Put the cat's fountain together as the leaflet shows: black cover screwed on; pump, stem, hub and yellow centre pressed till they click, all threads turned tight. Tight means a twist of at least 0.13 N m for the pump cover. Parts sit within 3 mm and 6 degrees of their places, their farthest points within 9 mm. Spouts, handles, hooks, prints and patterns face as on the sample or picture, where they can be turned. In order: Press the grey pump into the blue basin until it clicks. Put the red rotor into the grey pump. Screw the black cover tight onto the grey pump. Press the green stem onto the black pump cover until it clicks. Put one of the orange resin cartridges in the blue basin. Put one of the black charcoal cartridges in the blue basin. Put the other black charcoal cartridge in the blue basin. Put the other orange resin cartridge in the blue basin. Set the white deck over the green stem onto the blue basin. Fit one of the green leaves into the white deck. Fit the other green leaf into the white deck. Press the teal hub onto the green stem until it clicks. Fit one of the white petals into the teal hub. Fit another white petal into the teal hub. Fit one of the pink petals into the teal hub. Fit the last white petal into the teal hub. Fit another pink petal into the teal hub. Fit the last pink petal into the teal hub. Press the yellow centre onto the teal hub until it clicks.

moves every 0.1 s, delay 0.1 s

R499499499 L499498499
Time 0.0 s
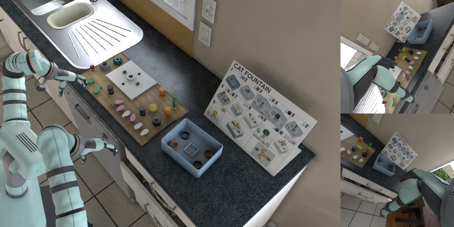C554 R441734380500600500592500539081t513490603i518589604m503590605e437723306 L404748460500600500408500461080t513510603i518411604m503410605e337748489

R498495498e497496498 L498495498
R496487497500500499500e490486494 L497487497500500499500e499490499
R495479497e486476492 L495479497e498482499
R495474497501500499500e486471493 L495474497501500499500e497476498
R498471497e487471495 L497471497e498473497
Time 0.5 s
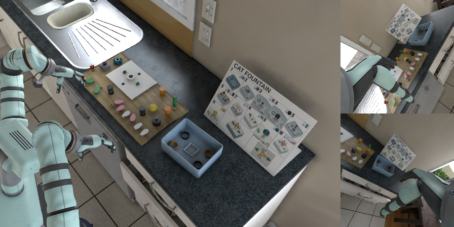C554 R440727380501600500592499539081t513490603i518589604m503590605e432716304 L403741460501600500408501461080t513510603i518411604m503410605e336744489

R501475498e490474497 L500474499e498474497
R502480500e493477498 L502479500e497476497
R503481500e494478499 L503480500e497477498
R502481500500500501500e494478499 L502481499e498478498
R501483499e495479499 L501483499500500501500e497480499
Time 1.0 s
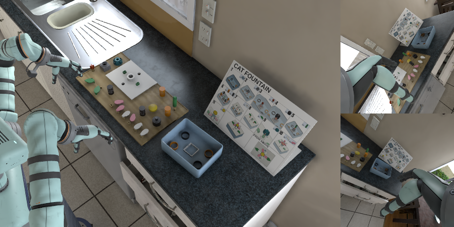C554 R440714379501600500592499539081t513490603i518589604m503590605e426701302 L403729460501600500408501462080t513510603i518411604m503410605e334730487

R501489499e498482498 L501489500e496483500
R502497500500500500500e500492499 L501497499e499493501
hold
hold
hold
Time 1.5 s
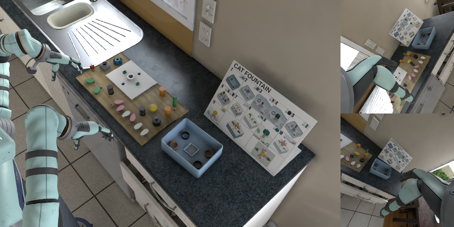C554 R441711380500600500592500539081t513490603i518589604m503590605e425694301 L404726460500600500408500461080t513510603i518411604m503410605e332724487

hold
hold
hold
Li501500500m501500500
L500498499i502500500
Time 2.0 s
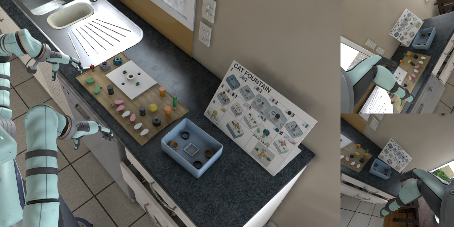C554 R441711380500600500592500539081t513490603i518589604m503590605e424694301 L404726460500600501408500462080t513510603i518411604m503410605e332724487

Lm502500500
hold
hold
hold
hold
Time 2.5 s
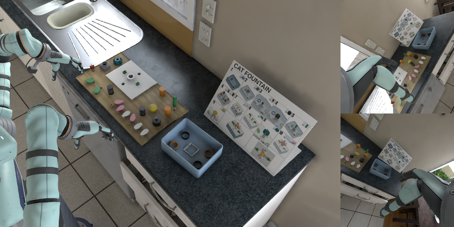C554 R441711380500600500592500539081t513490603i518589604m503590605e424694301 L404726460500600500408500462080t513510603i520411604m506410605e333724487

B501499501
B505495505
B512489511
B520482517
B528475524
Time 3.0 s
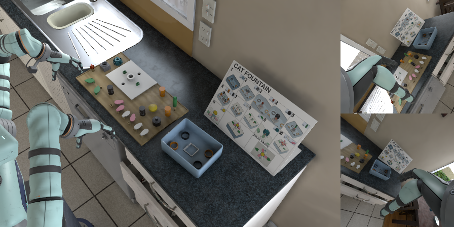C554 R444711381501600500591500541081t513490603i518589604m503590605e429694301 L405725460501600500409501459080t513510603i520411604m506410605e334723485

B534470530
B540465535
B544462538
B547459541
B549458543
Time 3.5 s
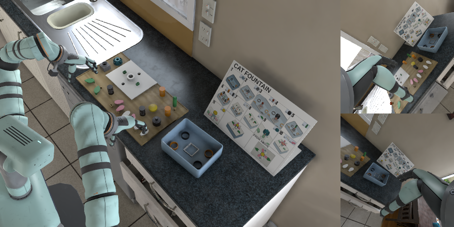C554 R469711385500600500585500552081t513490603i518589604m503590605e460695304 L420726459500600500415500448080t513510603i520411604m506410605e344723476

B550457543
R500499498 B550458542
B547460540
B543462538
B539466534
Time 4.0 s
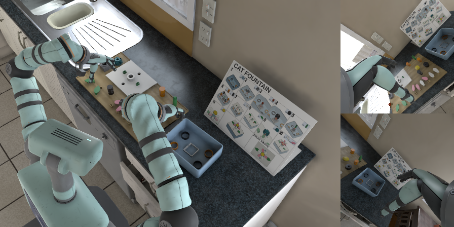C554 R498711396500600500576500565081t513490603i518589604m503590605e502694315 L438726461500600501424500435080t513510603i520411604m506410605e359724465

B533471529
B526476523
B519483517
B512490511
hold
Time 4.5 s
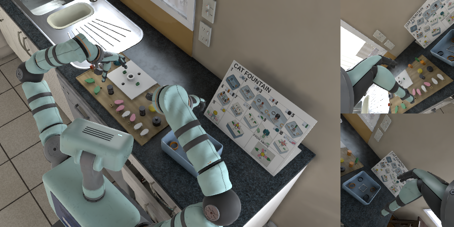C554 R513711404500600500569500572081t513490603i518589604m503590605e527694324 L447725463500600501430500428080t513510603i520411604m506410605e369724459

hold
hold
hold
hold
hold
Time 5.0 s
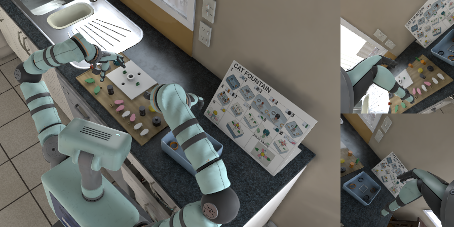C554 R511711404500600500569500572081t513490603i518589604m503590605e528694325 L445725463500600500431500428080t513510603i520411604m506410605e370723459

hold
hold
hold
hold
R507505490500504500500 L496506508500498500500t500497501i500506501m500503500
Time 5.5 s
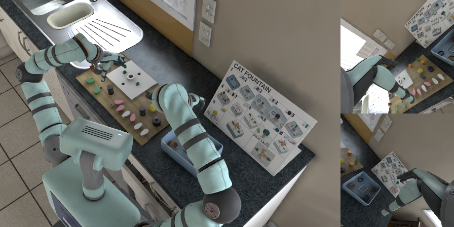C554 R512711404500600500569500572081t513490603i518589604m503590605e528694325 L446726463500600500431500428080t513510603i520411604m506410605e370724459

R517512480500509500500 L493515519500496500500t500492501i500512501m500509500
R523517471500512500500 L490522528500494500500t500489501i500514501m500512500
R526520465500514500500 L487526533500492500500t500488500i500512500m500512500
R528522463500516500500 L485527536501492500500t500489500i500504500m500511500
R529522463499516500500 L485528536501492500500t500496500i500504500m500505500
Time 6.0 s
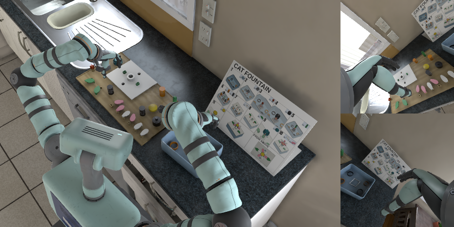C554 R523720391500600501582500557081t513490603i518589604m503590605e534698315 L441737477500600500439500421059t513497605i520428606m506424605e363729458

R529522464499516500500 L486529537501492500500t500498500i500499500
R529522464500516500500e513521474 L486529537501492500500t500490500i500505500m500504500
R529522463500516500500e512523474 L485529537500491500500t500498500i500501500m500502500
R529523463499516500500 L486528537500491500500t500493500i500503500m500504500
R529523463499516500500 L486528537501492500500t500502500i500499500m500501500
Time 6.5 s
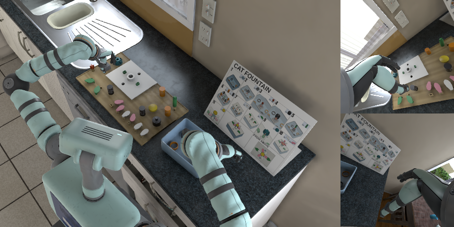C554 R539733372500600501596500529081t513490603i518589604m503590605e540709298 L433754499500600499452499412047t513490605i520431606m505430605e355734454

R529522463499517500500 L485529537501492500500m500499500
R528522464499517500500 L485529537501492500500i500499500m500499500
R528521465499516499500 L486529538501492500500
R523518470499513499500 L486529538501491500500
R517513478500509500500 L486528537501491500500
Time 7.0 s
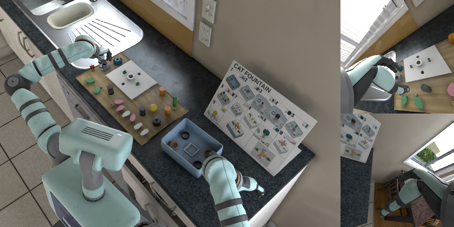C554 R555746353500600501600500500081t513490603i518589604m503590605e542722283 L425771520500600500466500406048t513491605i520430606m505430605e355736455

R509506488500505500500 L486528537501492499500
L486529538501492500500
L486529538501492500500
L486529538501492500500
L486528537501491499500e521512516
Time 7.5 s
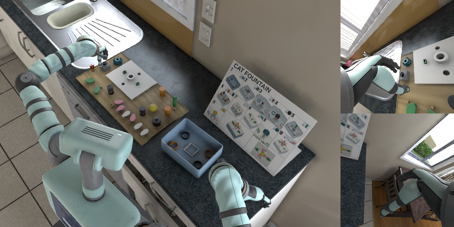C554 R558749349500600500600500493081t513490603i518589604m503590605e542727279 L417788541500600500480500402048t513491605i520430606m505430605e362740462

L487527535501492500500e524512516
L490522529501494500500
L493516521501495500500
R500499498 L496507511501497500500
hold
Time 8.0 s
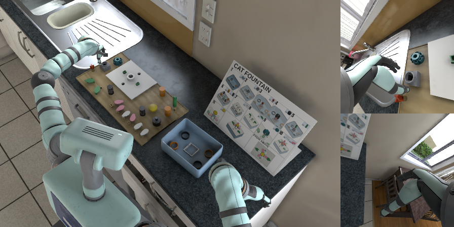C554 R558749349500600500600500493081t513490603i518589604m503590605e542727279 L410801557500600500492500400048t513491605i520430606m505430605e372747469

L501498499
hold
hold
hold
R500498498 L500497499
R500497497 L500496498
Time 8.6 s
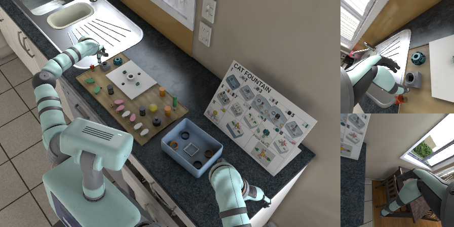C554 R558749349500600500600500493081t513490603i518589604m503590605e542727279 L411801558500600500493500400048t513491605i520430606m505430605e373747469

hold
hold
hold
L505507499
L508515498
L506517498500500499500
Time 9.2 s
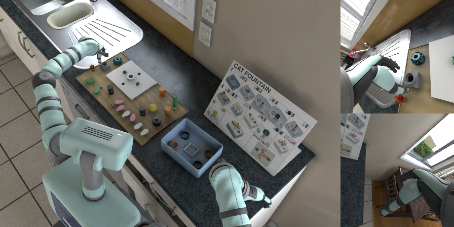C554 R558749348500600500600500493081t513490603i518589604m503590605e542727278 L411802558500600500492500400048t513491605i520430606m505430605e374748470

L503514499
L500507499
hold
hold
L500498498t500498500i500502500m500503500
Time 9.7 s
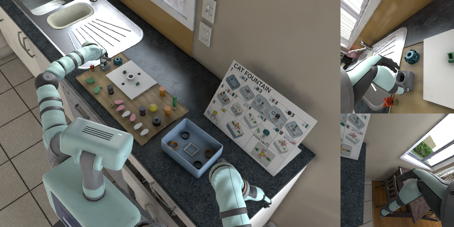C554 R558749349500600500600500493081t513490603i518589604m503590605e542727278 L413808558501600500492500400048t513491605i520430606m505430605e375750470

Lt500496500i500504500m500505500
Lt500496500i500504500m500505500
Lt500496500i500505500m500505500
Lt500496500i500505500m500505500
Lt500496500i500506500m500500499
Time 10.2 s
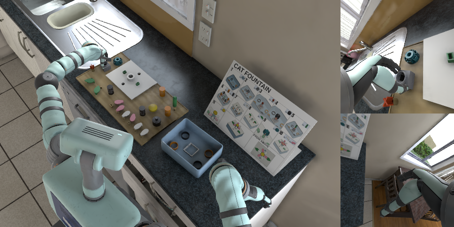C554 R559749349500600500600500493081t513490603i518589604m503590605e542727278 L413808557501600500492500400040t513488605i520434606m505435605e375750470

Lt500495499i500503499m500502499
Lt501485497i499507498m500507498
Lt501480496i499510498m500510498
hold
Lt501479495
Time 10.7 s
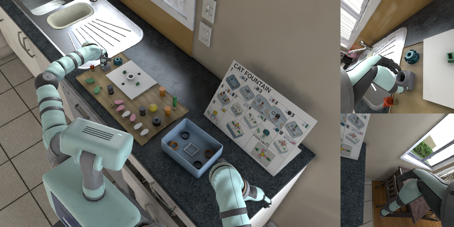C554 R559749348500600500600500493081t513490603i518589604m503590605e542727278 L413808557501600500492500400033t513485604i520439605m505438605e375750470

Lt502484496m500505498
hold
Lt502483496i499509498
Lt502479495i499513497m500509498
hold
Lt503478494i498513497
hold
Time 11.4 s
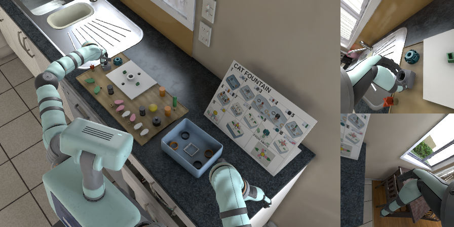C554 R559749349500600500600500493081t513490603i518589604m503590605e542727278 L413808557501600500492500400031t512484604i521439605m506441604e375750470

Lt503476494m499510497
L499498498
Lt502475493
hold
Lt503474492
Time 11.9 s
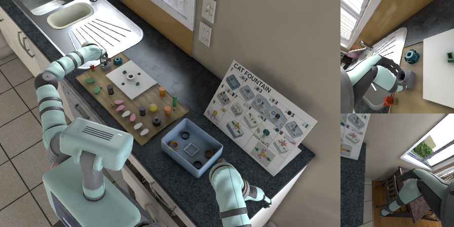C554 R559749349500600500600500493081t513490603i518589604m503590605e542727278 L413808557501600500492500400030t512484605i520440605m505442605e375750470

hold
Lt503473492i498513497m500510496
L500495498t503472491m500511496
L500488497i498514497
L504483494500501500500
L510481488500503500500
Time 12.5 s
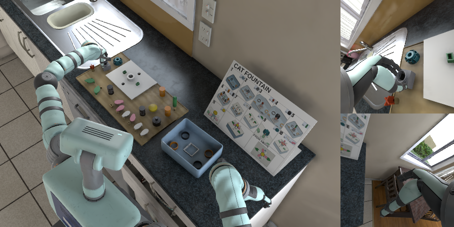C554 R559749349500600500600500493081t513490603i518589604m503590605e542727278 L413806557500600500492500400030t512484605i520440605m505442605e374749470

L518482478500506500500
L526484468500510500500
L531487462500512500500
L534489459500512500500
L536490458499513500500
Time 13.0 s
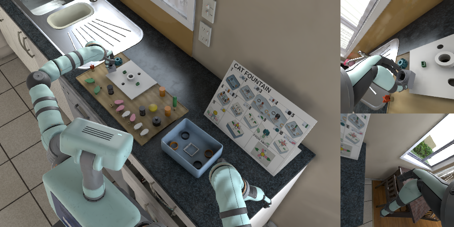C554 R558749348500600500600500493081t513490603i518589604m503590605e542727278 L424798544500600501479501402030t512484605i520440605m505442605e369744467

L535491458499513500500
L536491458499513499500
L536491458499513499500e505494501
L536491458499513500500
L536491457500513500500
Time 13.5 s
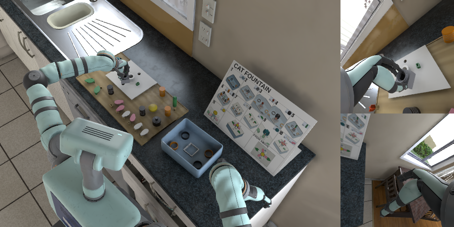C554 R559749349500600500600500493081t513490603i518589604m503590605e542727278 L444794522500600500456500410030t512484605i520440605m505442605e368741466

L535492457500513499500
L535491458499513499500
L535491459499513500500
L536491459499513500500
L535491458499513499500
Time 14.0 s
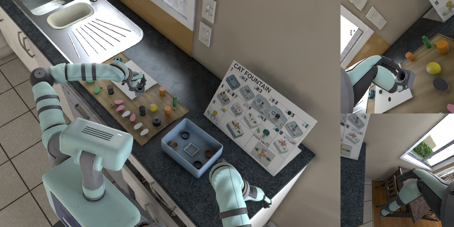C554 R559749348500600500600500493081t513490603i518589604m503590605e542727278 L464790499500600500435500424030t512484605i520440605m505442605e375741469

L535491458500513499500e526497507
L535491458500513500500e532494506
L535492458500513500500
L534493459499512499500
L534494459499512499500
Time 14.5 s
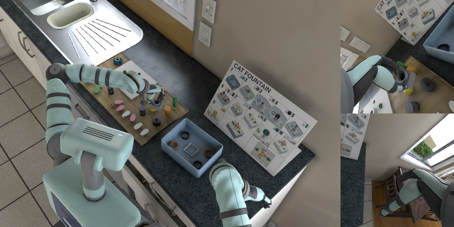C554 R559749348500600500600500493081t513490603i518589604m503590605e542728279 L484786476500600500419500442030t512484605i520440605m505442605e391739472

L534496459500513499500
L534498459500513500500
L534501459499513500500
L534504459499513499500
L532509461500512499500
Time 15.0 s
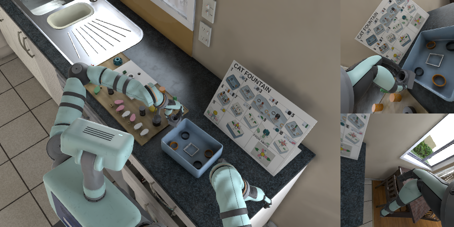C554 R559749348500600500600500493081t513490603i518589604m503590605e542728279 L504786453500600499407500463030t512484605i520440605m505442605e412739473

L528515466500510499500
L522520473500508499500
L516523480500506499500
L510525487499504499500
L504526493499503499500
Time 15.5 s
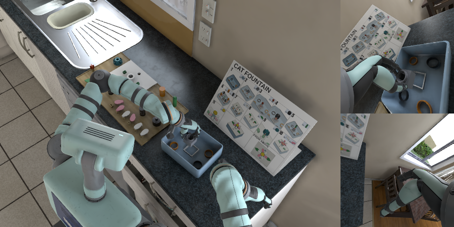C554 R559749348500600500600500493081t513490603i518589604m503590605e542728279 L519795436500600499402500480030t512484605i520440605m505442605e431746469

L501519497
L499508499
hold
hold
hold
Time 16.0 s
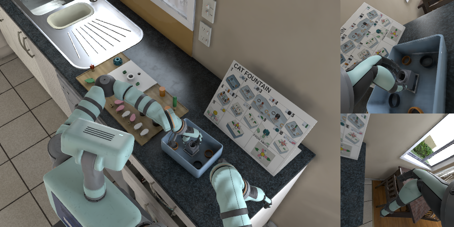C554 R559749348500600500600500493081t513490603i518589604m503590605e542728279 L521804434501600498401501483030t512484605i520440605m505442605e433752469

hold
hold
R498498500 L498498502
hold
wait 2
L497500499
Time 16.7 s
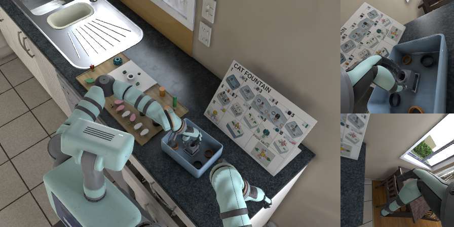C554 R559749348500600500600500493081t513490603i518589604m503590605e542728279 L521804435501600498401501483030t512484605i520440605m505442605e433752469

L496503499499500499500
L497505500
L498505500
L499506499
L499506499
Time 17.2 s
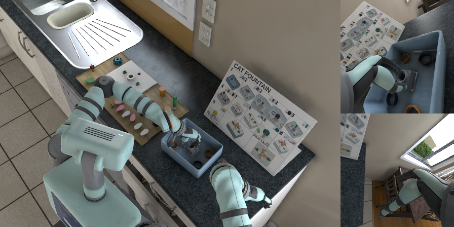C554 R559749348500600500600500493081t513490603i518589604m503590605e542728279 L520807435502600497401501483030t512484605i520440605m505442605e432753470

L499503500
L498501500
hold
hold
L499503500
L499505500
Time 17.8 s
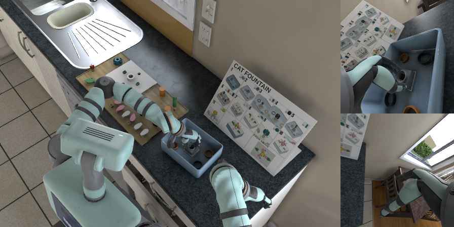C554 R559749348500600500600500493081t513490603i518589604m503590605e542728279 L520808434502600497401501483030t512484605i520440605m505442605e432755470

L498508500
L498510500
L499512501
L499513501
hold
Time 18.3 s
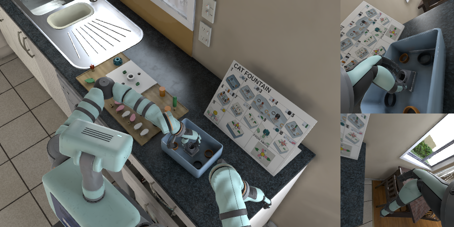C554 R558749348500600501600500493081t513490603i518589604m503590605e542727279 L520808434503600498401502483030t511485605i520440605m505443604e432755470

hold
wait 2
L498508500
L498505500
L498502500
L498500500
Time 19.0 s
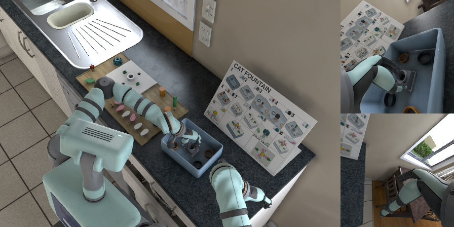C554 R559749348500600500600500493081t513490603i518589604m503590605e542728279 L520808434502600497401502483030t511485605i520440605m505443604e433755470

L498499500t503479495i499508498m500505498
L498498500t502493499i500499500m501497500
Lt501503500i500493500m501491501
Lt501505500i500493500m501490501
Lt501505500i499493500m500492501
Li500497500m500497500
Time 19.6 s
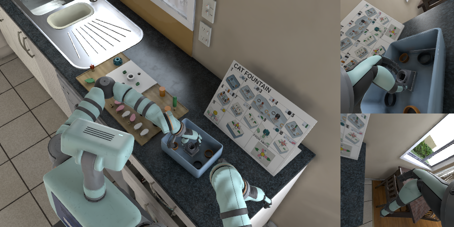C554 R559749348500600500600500493081t513490603i518589604m503590605e542728279 L520808435502600497401501483038t512486605i520435605m506435605e432755470

Lt500501500i500499500
Li500501500
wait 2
L498491500
L498484501500499500500t500497500i500503500m500503500
L496479503t500495500i500505500m500505500
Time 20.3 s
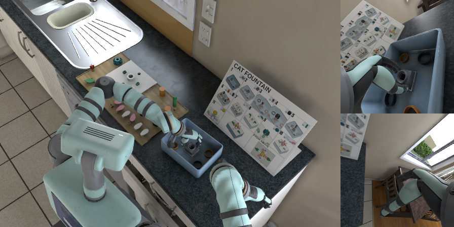C554 R559749348500600500600500493081t513490603i518589604m503590605e542728279 L520807435502600497401501483044t512489605i520432605m505432605e432754470

L492477506500498500500t500495500i500505500m500505500
L485479512500495500500t500495500i500504500m500504500e485483503
L478481519500493500500i500502500m500502500
L470485526501491500500t501488497i499506499m500506498
L463490533501489500500t500497500i500501500m500502500
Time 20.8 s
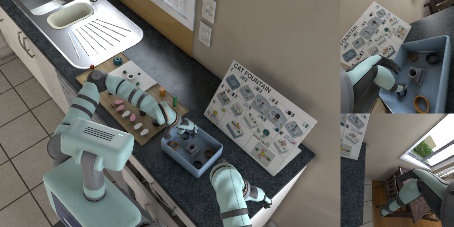C554 R559749348500600501600500493081t513490603i518589604m503590605e542727278 L514796440502600498403501476032t513483605i520438605m505438605e425746471

L460494537500487501500t500502500m500500501
L460498538500486501500m500498501
L460500537500487501500
L459501537500487501500
L459501537500487501500
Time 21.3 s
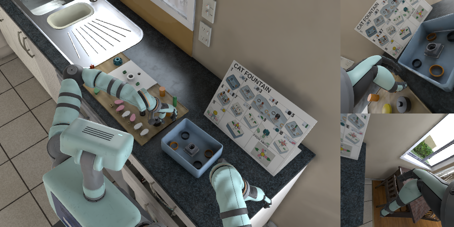C554 R559749348500600500600500493081t513490603i518589604m503590605e542727278 L493794460502600499411501454029t513482604i520440605m505440605e401743474

L460501537500487501500
L460501537501487501500
L460502536501486501500
L460501536500486500500
L460501537500487500500
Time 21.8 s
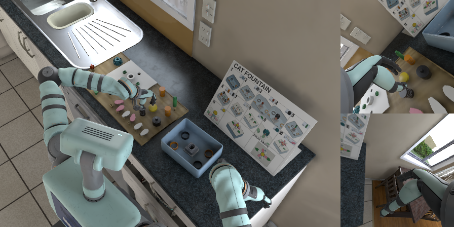C554 R559749348500600500600500493081t513490603i518589604m503590605e542727278 L471795480502600499426501433030t513482604i520440605m505439605e379742470

L460501537501487501500
L460501536501487501500
L460500536500487501500
L460501537500487501500
L460501537501487501500
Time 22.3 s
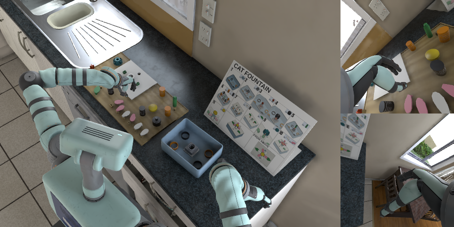C554 R558749348500600500600500493081t513490603i518589604m503590605e542727278 L449796501501600499445500416030t513482604i520440605m505439605e364741463

L460501536501486500500
L460500536501486500500
L461500536500487501500
L461501536500487501500
L461501536501487501500
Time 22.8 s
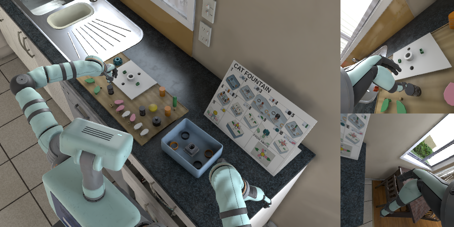C554 R558749348500600500600500493081t513490603i518589604m503590605e542727279 L427798522501600499468500405030t513482604i520440605m505439605e358740459

L461501536501487501500
L461500537501487500500
L461500537501487500500e509502507
L462501535501487501500
L469500529501489501500
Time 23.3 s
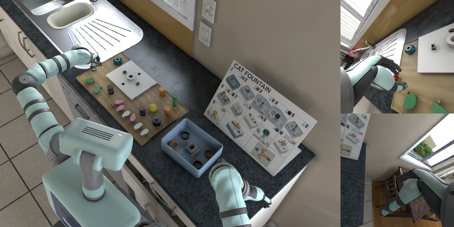C554 R558749349500600500600500493081t513490603i518589604m503590605e542727278 L404799543501600500493500400030t513482604i520440605m505439605e359741460

L477500521500492501500
L488498511500495500500
L497498503501498500500
hold
L501498498
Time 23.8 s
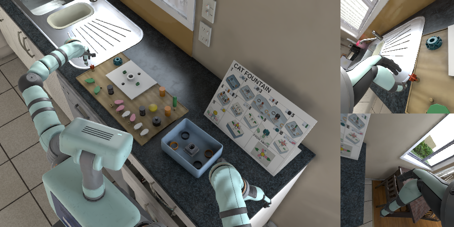C554 R558749349500600500600500493081t513490603i518589604m503590605e542727278 L394800553500600500506500400030t513482604i520440605m505439605e363743463

hold
hold
L501498498
L502498497
hold
